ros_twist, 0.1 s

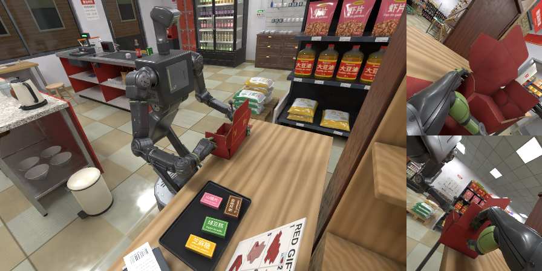R 394 -154 882, 2 77 -64, 1 64 77, 25, tips 15 27 124, 24 67 125, 6 67 125, -10 40 66, -21 39 60. L 396 104 843, 7 -99 -15, -99 -5 -12, 96, tips 15 32 110, 22 -125 111, 4 -124 114, -12 -121 113, -29 -120 89. Base. Camera 835 -783 1477, -50 66 -56, 82 57 -7

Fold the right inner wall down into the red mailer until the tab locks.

right_twist: {linear: {x: 0.002, y: 0.013, z: 0.011}, angular: {x: 0.00, y: 0.00, z: 0.00}}
right_gripper: {position: 0.026}
right_thumb: {thumb_x: 0.000, thumb_y: 0.000, thumb_z: 0.000}
right_index: {index_x: 0.000, index_y: 0.000, index_z: 0.000}
right_middle: {middle_x: 0.000, middle_y: 0.000, middle_z: 0.000}
right_ring: {ring_x: 0.000, ring_y: 0.000, ring_z: 0.000}
right_little: {little_x: 0.000, little_y: 0.000, little_z: 0.000}
left_twist: {linear: {x: 0.000, y: 0.000, z: 0.000}, angular: {x: 0.00, y: 0.00, z: 0.00}}
left_gripper: {position: 0.096}
left_thumb: {thumb_x: 0.000, thumb_y: 0.000, thumb_z: 0.000}
left_index: {index_x: 0.000, index_y: 0.000, index_z: 0.000}
left_middle: {middle_x: 0.000, middle_y: 0.000, middle_z: 0.000}
left_ring: {ring_x: 0.000, ring_y: 0.000, ring_z: 0.000}
left_little: {little_x: 0.000, little_y: 0.000, little_z: 0.000}
cmd_vel: {linear: {x: 0.000, y: 0.000}, angular: {z: 0.00}}
